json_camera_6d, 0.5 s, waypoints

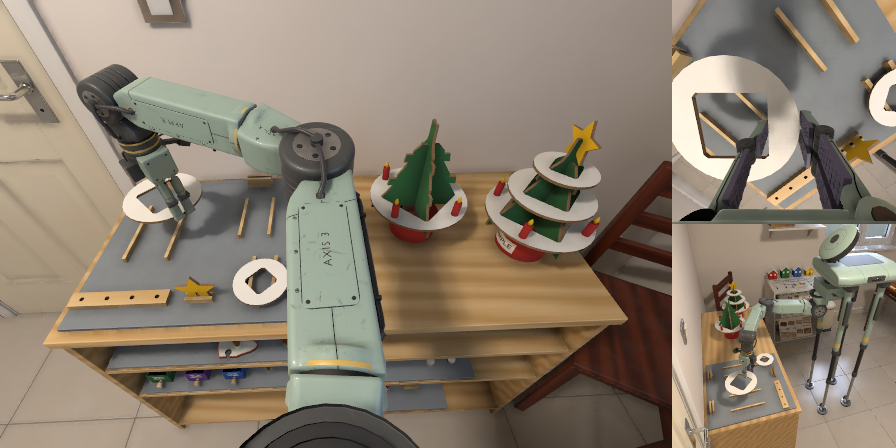R -343 -43 688, 3 66 75, 75 48 -45, 38. Base. Head -3 46. Camera 595, 0 -70 -72
{"arm": {"position": [-0.343, -0.043, 0.688], "rotation": [0.657, -0.579, 0.483, 0.753, 0.480, -0.449], "gripper": 0.038}, "base": [0.000, 0.000, 0.000], "head": [-0.050, 0.799]}

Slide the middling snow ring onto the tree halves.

{"arm": {"position": [-0.175, -0.101, 0.604], "rotation": [0.657, -0.578, 0.484, 0.753, 0.471, -0.459], "gripper": 0.029}, "base": [0.000, 0.000, 0.000], "head": [-0.050, 0.799]}
